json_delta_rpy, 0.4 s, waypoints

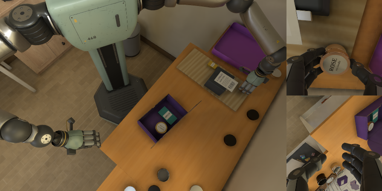R 489 -216 163, 22 49 -85, 0 87 50, 34, tips 0 -26 145, 23 25 147, 0 25 146, -23 25 147. L 490 685 47, 9 5 -100, -47 88 0, 58, tips 0 40 145, 23 -28 147, 0 -36 147, -23 -27 147. Base. Camera 644 -38 957, -34 14 -93, 37 93 0

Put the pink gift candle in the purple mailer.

{"right": {"position": {"x": 0.1, "y": 0.2, "z": 0.0}, "rotation": {"roll": 0.1, "pitch": 0.0, "yaw": 0.0}, "thumb": {"thumb_x": 0.0, "thumb_y": -0.1, "thumb_z": 0.0}, "index": {"index_x": 0.0, "index_y": -0.4, "index_z": -0.1}, "middle": {"middle_x": 0.0, "middle_y": 0.1, "middle_z": -0.1}, "ring": {"ring_x": 0.0, "ring_y": -0.4, "ring_z": -0.1}}, "left": {"position": {"x": -0.3, "y": -0.3, "z": 47.8}, "grip": 0.33, "thumb": {"thumb_x": 0.0, "thumb_y": -19.3, "thumb_z": -3.1}, "index": {"index_x": 0.0, "index_y": 11.0, "index_z": -2.3}, "middle": {"middle_x": 0.0, "middle_y": 10.1, "middle_z": -1.3}, "ring": {"ring_x": 0.0, "ring_y": 9.5, "ring_z": -2.0}}, "base": {"forward": 0.0, "left": 0.2, "turn_left": 0.0}}
